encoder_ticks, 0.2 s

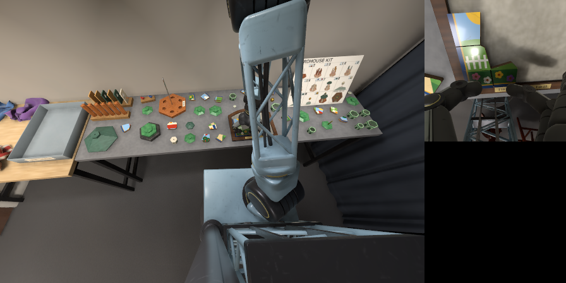R joints -32 28 -37 140 36 24 56, 450 -19 47, -6 -4 -100, -4 -100 4, 41, tips 0 -35 158, 30 122 159, 0 29 159, -30 118 163. Torso joints 471. Base. Head -2 63. Camera 4 200 802, 45 -1 -89, -3 -100 0
1679,2368,1624,3646,2459,2326,2690,41,0,-35,158,30,122,159,0,29,159,-30,118,163,471,0,0,2048,2029,2764

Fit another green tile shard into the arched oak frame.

1576,2374,1594,3655,2529,2337,2847,42,0,-34,158,30,125,157,0,32,160,-30,121,160,470,0,0,2048,2030,2765
